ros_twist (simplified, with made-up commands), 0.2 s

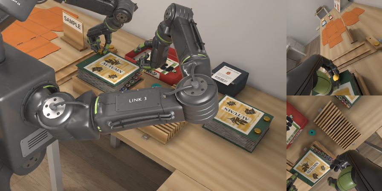R 433 -157 1021, -6 89 -46, 3 -46 -89, 21, tips 15 29 124, 24 64 125, 6 65 125, -10 40 66, -21 39 60. L 505 73 918, 0 -1 -100, 13 -99 1, 13, tips 14 -33 124, 24 -61 125, 6 -61 124, -10 -43 56, -22 -42 51. Base. Camera -381 -716 1632, 66 43 -62, 59 -80 7

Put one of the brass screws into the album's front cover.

right_twist: {linear: {x: 0.000, y: 0.000, z: 0.000}, angular: {x: 0.00, y: 0.00, z: 0.00}}
right_gripper: {position: 0.020}
right_thumb: {thumb_x: 0.000, thumb_y: 0.000, thumb_z: 0.000}
right_index: {index_x: 0.000, index_y: 0.000, index_z: 0.000}
right_middle: {middle_x: 0.000, middle_y: 0.000, middle_z: 0.000}
right_ring: {ring_x: 0.000, ring_y: 0.000, ring_z: 0.000}
right_little: {little_x: 0.000, little_y: 0.000, little_z: 0.000}
left_twist: {linear: {x: -0.003, y: 0.000, z: -0.010}, angular: {x: 0.00, y: 0.00, z: 0.00}}
left_gripper: {position: 0.000}
left_thumb: {thumb_x: 0.000, thumb_y: 0.000, thumb_z: 0.000}
left_index: {index_x: 0.000, index_y: 0.000, index_z: 0.000}
left_middle: {middle_x: 0.000, middle_y: 0.000, middle_z: 0.000}
left_ring: {ring_x: 0.000, ring_y: 0.000, ring_z: 0.000}
left_little: {little_x: 0.000, little_y: 0.000, little_z: 0.000}
cmd_vel: {linear: {x: 0.000, y: 0.000}, angular: {z: 0.00}}
